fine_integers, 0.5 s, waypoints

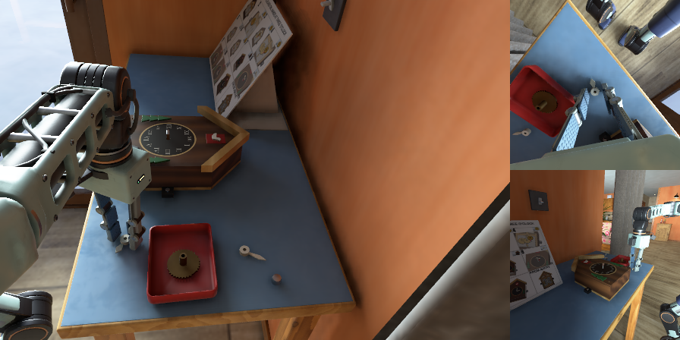R 392 39 23, 0 -1 -100, -79 61 0, 31. Camera 426 -377 540, 32 68 -66, 94 -32 13
39188,3941,2280,13850,-28111,91,3127

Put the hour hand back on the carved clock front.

39201,3922,2260,13849,-28118,86,0
